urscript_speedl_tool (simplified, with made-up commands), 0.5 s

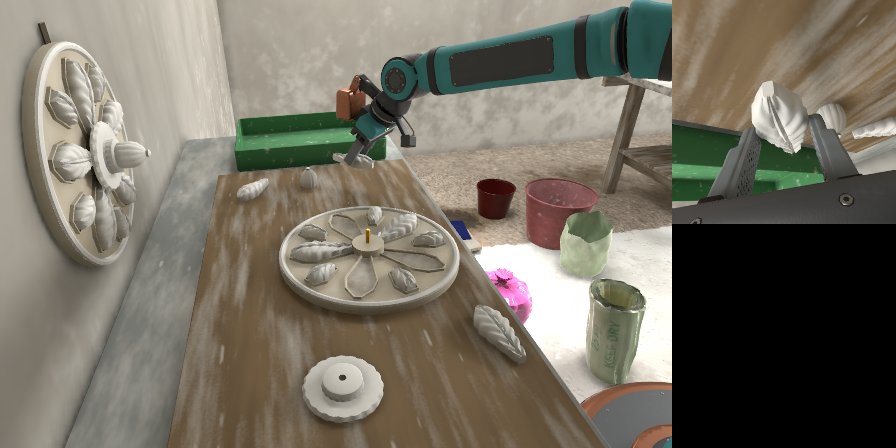R 33 399 997, -45 83 33, -59 0 -81, 45. Camera 488, -2 50 86, 100 4 0

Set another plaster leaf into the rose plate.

speedl(in_tool([0.089, 0.170, -0.117, 0.36, 0.00, 0.53]), a=5)
rq_move(174)
